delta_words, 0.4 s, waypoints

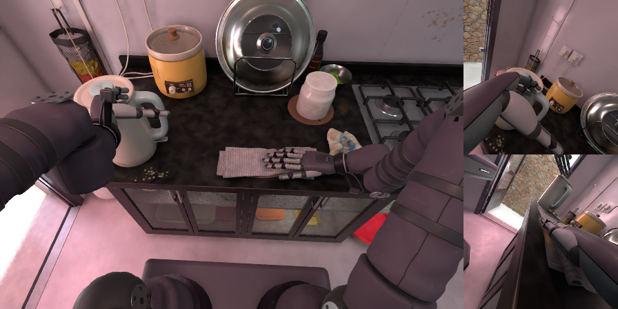R 213 716 413, -35 93 9, -90 -36 23, 32, tips 61 118 83, 27 159 109, 5 171 116, -18 161 111, -42 136 96. L -205 390 431, 47 47 75, 84 0 -54, 114, tips 15 24 137, 21 -109 141, 4 -109 141, -13 -110 136, -28 -111 118. Camera 1467, 0 81 59, 100 0 0

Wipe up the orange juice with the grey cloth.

R left 20 away 50 tipnear 1 cw 1 tipright 1 close 3t500500500i500499502m499494506r500498503l500500500 L right 0
